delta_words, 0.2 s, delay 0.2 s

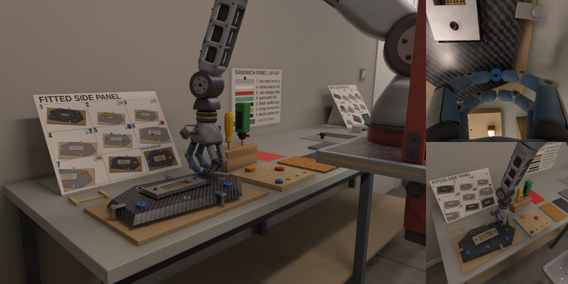R -21 269 949, -2 100 0, -71 -1 71, 17, tips 18 -17 129, 18 15 129, -18 8 128, -18 -9 128. Camera 311, 0 18 98, 100 0 0

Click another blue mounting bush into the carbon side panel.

R up 6 tipright 1 close 16t500506500i500492499m500499499r500501500
